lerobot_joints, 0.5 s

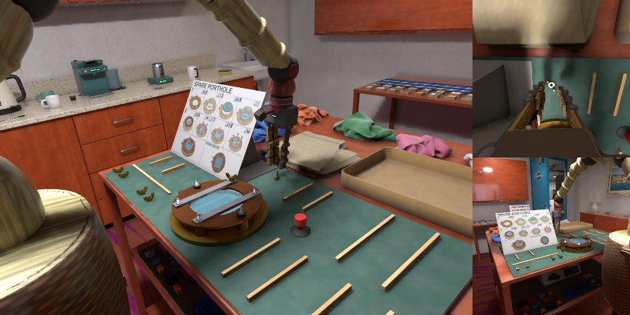R joints -3 39 29 65 8 47 -6, 730 67 80, -1 11 -99, 6 -99 -11, 28. Torso joints 258. Base. Camera 109 -586 487, 53 75 -40, 79 -61 -8
{"j1.pos": -2.9, "j2.pos": 39.0, "j3.pos": 28.5, "j4.pos": 65.3, "j5.pos": 8.5, "j6.pos": 47.2, "j7.pos": -6.4, "grip.pos": 21, "t1.pos": 258.5, "forward.pos": 0.0, "left.pos": 0.0, "turn_left.pos": 0.0}

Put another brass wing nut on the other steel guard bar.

{"j1.pos": -3.2, "j2.pos": 39.8, "j3.pos": 28.8, "j4.pos": 65.0, "j5.pos": 8.2, "j6.pos": 46.3, "j7.pos": -6.7, "grip.pos": 21, "t1.pos": 258.5, "forward.pos": -0.1, "left.pos": 0.0, "turn_left.pos": 0.0}
